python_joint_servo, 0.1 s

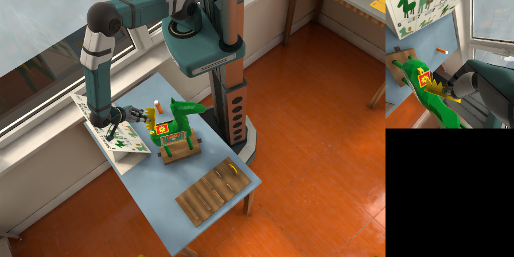R joints -29 55 98 69 96, 348 198 1058, -73 28 -63, -2 -92 -39, 0, tips 16 40 124, 17 52 126, 7 45 63. Torso joints 898. Base. Camera 251 904 2108, -5 -48 -88, -92 36 -14
arm.servo_j([-0.509, 0.965, 1.710, 1.212, 1.673])
arm.gripper.move(0.000)
arm.move_thumb(0.016, 0.040, 0.124)
arm.move_index(0.017, 0.052, 0.126)
arm.move_middle(0.007, 0.045, 0.063)
torso.move(0.898)
base.move(0.000, 0.000, 0.000)

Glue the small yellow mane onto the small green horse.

arm.servo_j([-0.573, 1.120, 1.533, 1.512, 1.775])
arm.move_thumb(0.018, 0.050, 0.121)
arm.move_index(0.019, 0.042, 0.122)
arm.move_middle(0.007, 0.045, 0.062)
base.move(0.000, 0.000, 0.001)
